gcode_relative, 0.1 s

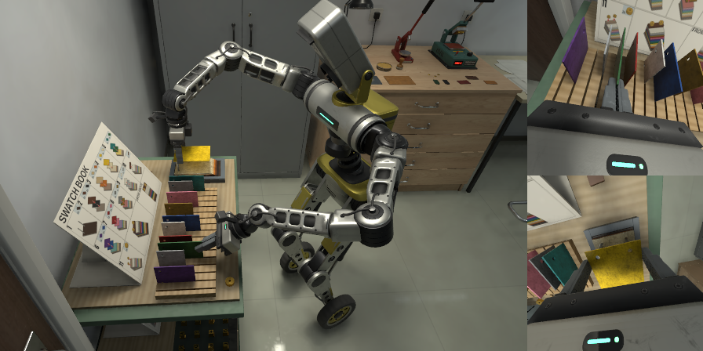R 534 -260 113, 0 0 -100, -39 -92 0, 89. L 616 146 81, 76 -32 -57, -39 -92 0, 2. Base. Camera 801 786 915, -39 -65 -65, -88 47 5

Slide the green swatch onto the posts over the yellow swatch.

T1 G91 G1 X0.0 Y0.0 Z-2.7 A0.0 B0.0 C0.0 S75.0
T2 G91 G1 X-1.4 Y0.7 Z11.5 A0.0 B0.0 C0.0 S0.0
